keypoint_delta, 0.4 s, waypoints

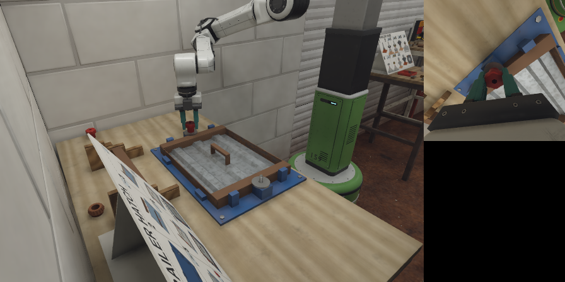R -97 420 908, 1 100 0, 100 -1 3, 35. Base. Camera 493, -2 48 88, 100 4 0

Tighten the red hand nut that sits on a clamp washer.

R501500500540500517456500483 B500500500
